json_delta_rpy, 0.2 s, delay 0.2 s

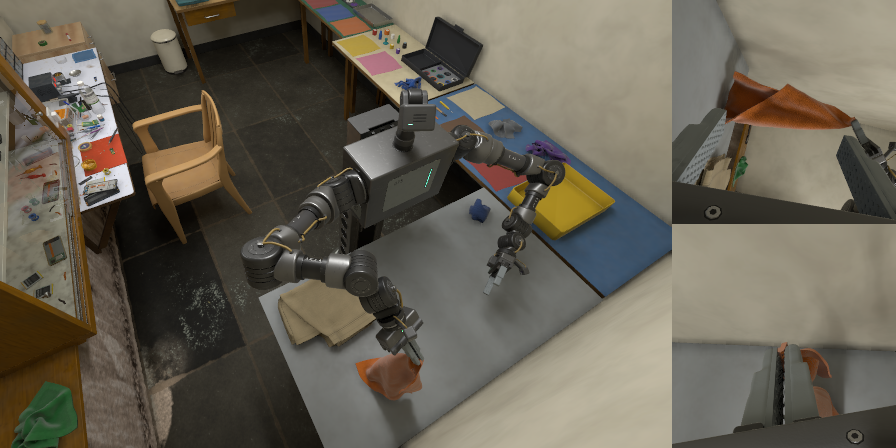R 598 -325 1174, 71 19 -67, 26 -97 0, 4. L 524 123 961, 45 -89 -9, 4 -8 100, 88. Base. Camera 653 -599 2038, -49 28 -83, 49 87 1

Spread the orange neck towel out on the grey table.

{"right": {"grip": 0.00}}
